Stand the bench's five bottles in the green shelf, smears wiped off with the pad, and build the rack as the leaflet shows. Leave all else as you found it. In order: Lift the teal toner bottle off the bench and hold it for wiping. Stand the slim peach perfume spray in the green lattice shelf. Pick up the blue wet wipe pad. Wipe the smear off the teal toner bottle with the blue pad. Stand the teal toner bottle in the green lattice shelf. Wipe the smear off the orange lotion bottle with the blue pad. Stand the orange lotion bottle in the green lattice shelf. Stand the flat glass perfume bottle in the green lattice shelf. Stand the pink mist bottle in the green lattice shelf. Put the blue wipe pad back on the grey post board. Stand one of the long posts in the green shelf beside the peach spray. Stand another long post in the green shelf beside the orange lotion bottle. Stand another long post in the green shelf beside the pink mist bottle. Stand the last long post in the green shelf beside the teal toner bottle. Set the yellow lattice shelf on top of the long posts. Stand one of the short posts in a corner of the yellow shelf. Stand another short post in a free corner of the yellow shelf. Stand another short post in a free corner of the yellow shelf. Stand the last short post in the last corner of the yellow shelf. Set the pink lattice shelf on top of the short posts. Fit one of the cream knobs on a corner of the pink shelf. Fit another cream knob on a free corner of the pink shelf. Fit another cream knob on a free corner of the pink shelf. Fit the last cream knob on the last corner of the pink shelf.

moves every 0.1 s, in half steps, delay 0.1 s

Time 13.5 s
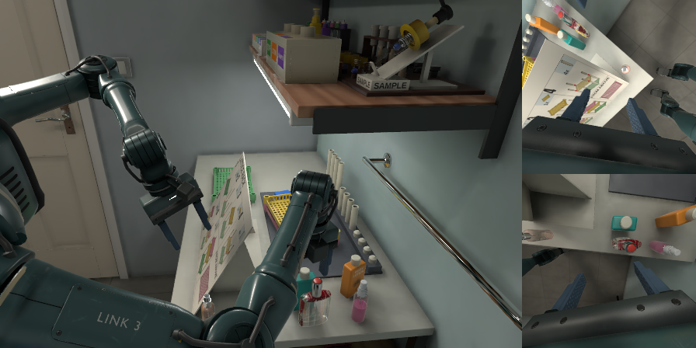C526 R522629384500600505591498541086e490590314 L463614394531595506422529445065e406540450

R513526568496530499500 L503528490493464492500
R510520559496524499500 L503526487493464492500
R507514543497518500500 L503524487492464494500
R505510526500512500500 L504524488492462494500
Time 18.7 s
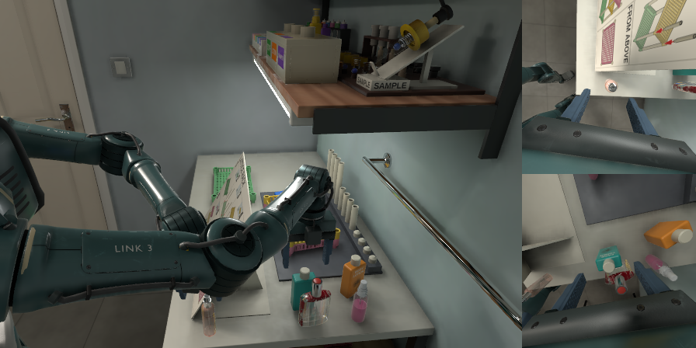C526 R526638404500600500599500515086e488579339 L469640379502597526600499493065e421576424

R500560500
R500558500
R500548500
R498538499
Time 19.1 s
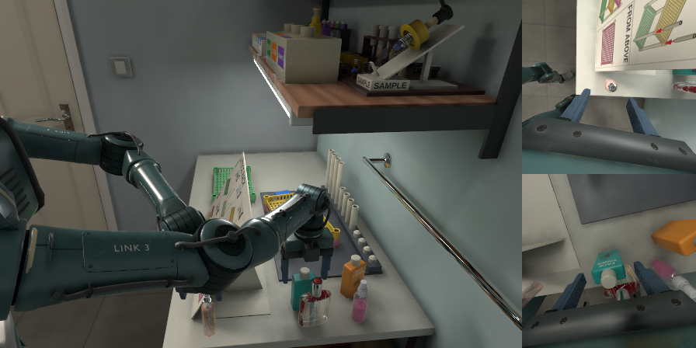C526 R526651404500600499599500515086e483583344 L469640379502597526600499493065e421576424

R500530497
R500520500e495496509
R502512501e498490506
hold
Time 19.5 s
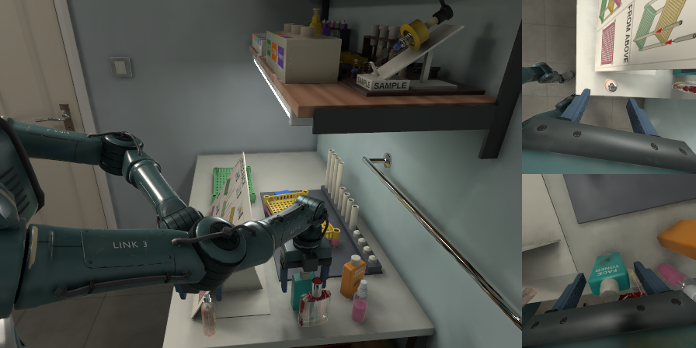C526 R526656404500600499599500515086e482582346 L469640379502597526600499493065e421576424

hold
R500500500500500500494
hold
R500500500500500500494
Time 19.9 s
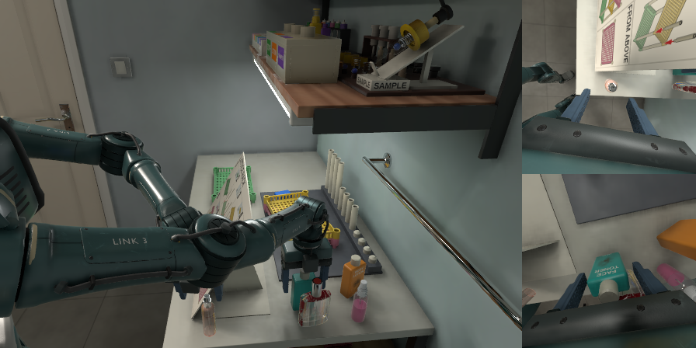C526 R526656404500600500599500515080e482582346 L469640379502597526600499493065e421576424

hold
R500500500500500500494
hold
R500500500500500500494
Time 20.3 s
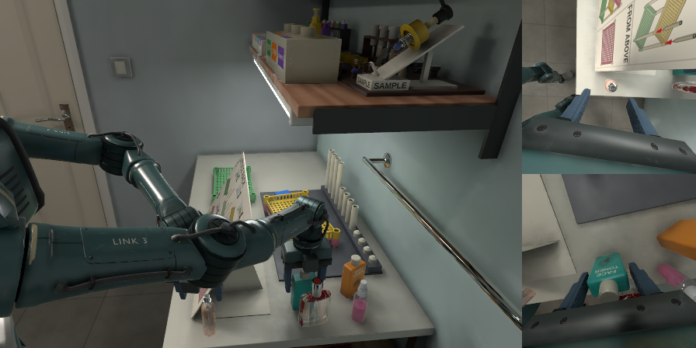C526 R526656404500600500599500515069e482582346 L469640379502597526600499493065e421576424

hold
R500500500500500500494
hold
R500500500500500500494
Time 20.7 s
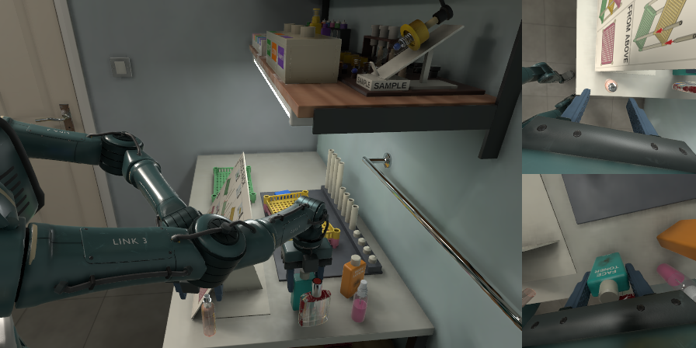C526 R526656404500600500599500515058e482582346 L469640379502597526600499493065e421576424

hold
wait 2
R500500500500500500494 L506504505
L511510509
L508520509
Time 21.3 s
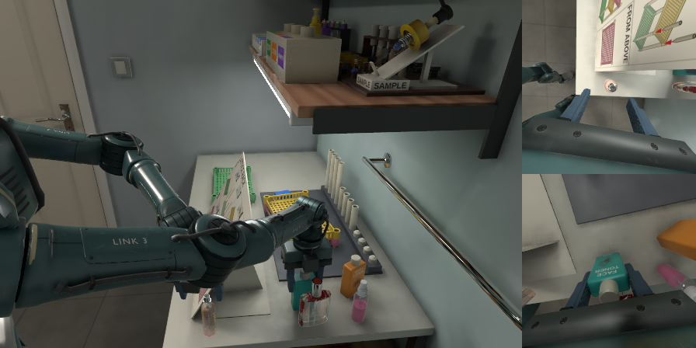C526 R526656404500600500599500515056e482582346 L469640379502597526600499493065e421576424

L502532507
L500546510
L500556513
L500554513
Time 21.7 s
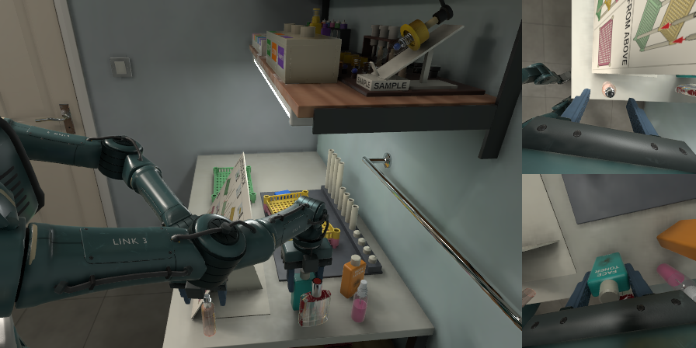C526 R526656404500600500599500515056e482582346 L470648381502597526600500493065e420581423

L500544510
L501534508
L501526506
L500516503
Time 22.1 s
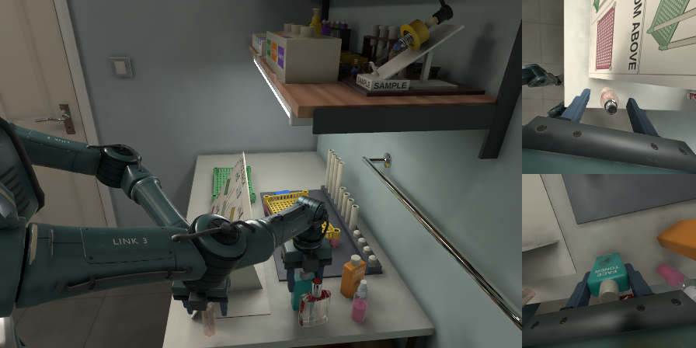C526 R526656404500600500599500515056e482582346 L470656383502597526600499493065e419584422

L500510500
L500504500
hold
L500500500500500500497
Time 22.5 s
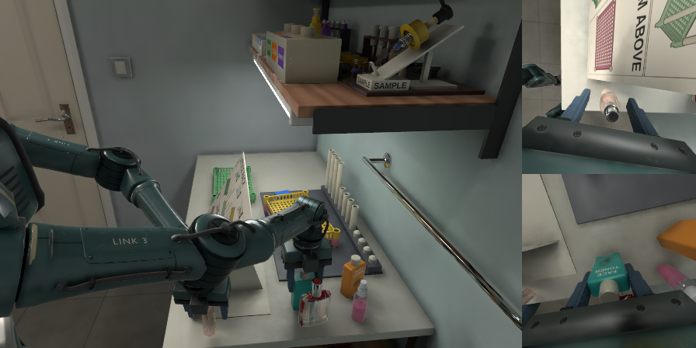C526 R526656404500600500599500515056e482582346 L470659384502597526600499493065e418585422

L500500500
L500500500500500500497
hold
L500500500500500500497
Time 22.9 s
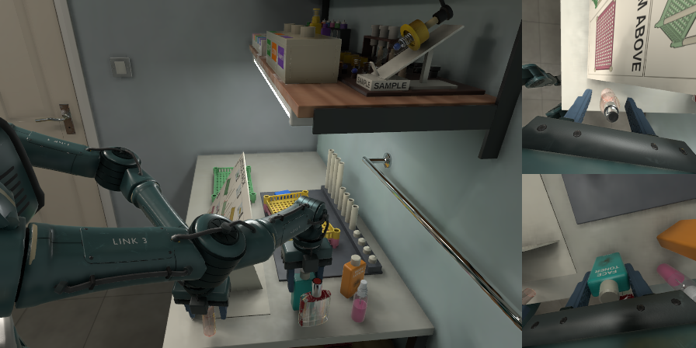C526 R526656404500600500599500515056e482582346 L470659384502597526600499493060e418585422

hold
L500500500500500500497
hold
L500500500500500500497
